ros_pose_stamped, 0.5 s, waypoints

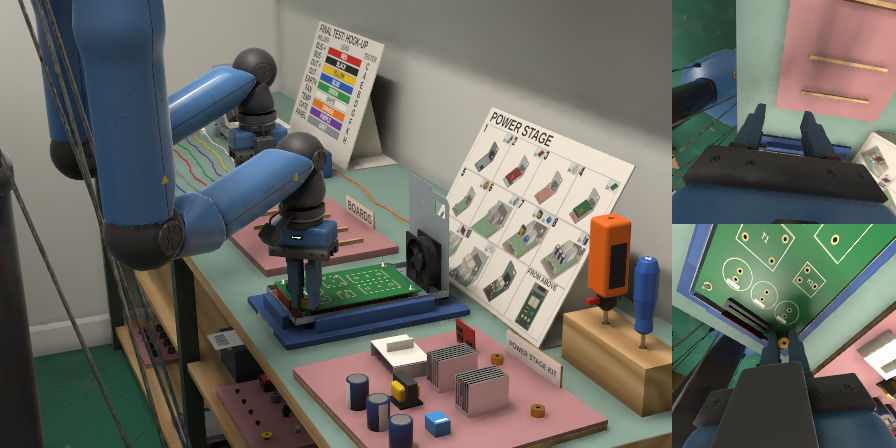R 343 -43 61, 0 0 -100, 76 -65 0, 16. L 368 251 137, 0 0 -100, 100 0 0, 50. Base. Camera -138 -1462 704, 33 88 -33, 93 -36 -3
right_pose: {position: {x: 0.3428, y: -0.0435, z: 0.0613}, orientation: {x: 0.909, y: 0.417, z: -0.001, w: 0.001}}
right_gripper: {position: 0.0158}
left_pose: {position: {x: 0.3680, y: 0.2514, z: 0.1368}, orientation: {x: -0.707, y: -0.707, z: 0.000, w: 0.001}}
left_gripper: {position: 0.0501}
base: {forward: 0.0000, left: 0.0000, turn_left: 0.000}

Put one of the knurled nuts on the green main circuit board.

right_pose: {position: {x: 0.3435, y: -0.0426, z: 0.0599}, orientation: {x: 0.987, y: -0.161, z: -0.002, w: 0.000}}
right_gripper: {position: 0.0092}
left_pose: {position: {x: 0.3685, y: 0.2518, z: 0.1366}, orientation: {x: -0.707, y: -0.707, z: 0.000, w: 0.001}}
base: {forward: 0.0001, left: -0.0001, turn_left: 0.000}
